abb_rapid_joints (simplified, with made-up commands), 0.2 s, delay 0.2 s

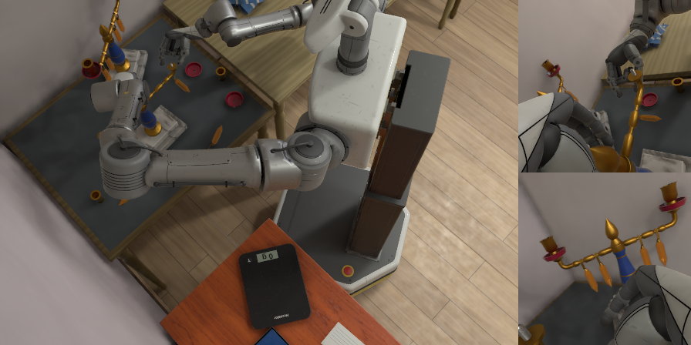R joints 15 34 -30 110 33 -39 74, 647 -127 193, 16 83 -54, 98 -19 0, 16, tips 15 28 134, 16 73 136, 7 47 80, -11 43 71. L joints 96 47 -107 101 102 -23 -5, 664 54 261, 0 1 -100, -35 94 1, 39, tips 14 -24 134, 25 -78 135, 6 -79 135, -11 -78 131. Torso joints 811. Base. Camera -29 705 1702, 17 -34 -92, -95 -31 -7
T_ROB_R: MoveAbsJ [15.4,33.9,-29.5,110.1,32.8,-38.6,74.4], v10, fine, tool0;
T_ROB_R: g_MoveTo 15.9;
T_ROB_R: Set_thumb [14.8,27.9,134.3];
T_ROB_R: Set_index [16.3,73.0,135.6];
T_ROB_R: Set_middle [7.0,47.0,80.2];
T_ROB_R: Set_ring [-10.8,43.5,71.5];
T_ROB_L: MoveAbsJ [95.9,47.3,-106.9,100.7,102.5,-23.1,-5.1], v10, fine, tool0;
T_ROB_L: g_MoveTo 38.5;
T_ROB_L: Set_thumb [14.2,-23.8,133.8];
T_ROB_L: Set_index [25.4,-77.7,135.5];
T_ROB_L: Set_middle [6.4,-79.3,135.2];
T_ROB_L: Set_ring [-11.1,-77.8,131.3];
Set_torso [811.1];
Set_base [0.0,0.0,0.0];

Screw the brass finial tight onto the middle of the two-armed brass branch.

T_ROB_R: MoveAbsJ [15.5,33.9,-29.5,110.2,32.8,-38.7,74.5], v10, fine, tool0;
T_ROB_R: g_MoveTo 15.7;
T_ROB_R: Set_thumb [14.9,27.2,134.5];
T_ROB_R: Set_index [15.9,73.4,135.5];
T_ROB_R: Set_middle [6.4,47.0,80.2];
T_ROB_R: Set_ring [-10.8,43.5,71.9];
T_ROB_L: MoveAbsJ [89.8,50.0,-104.3,108.2,56.4,-30.6,52.4], v150, fine, tool0;
T_ROB_L: Set_thumb [14.0,-23.8,133.8];
T_ROB_L: Set_index [25.3,-77.0,135.5];
T_ROB_L: Set_middle [6.5,-78.6,135.4];
T_ROB_L: Set_ring [-11.1,-78.3,131.3];
Set_torso [810.1];
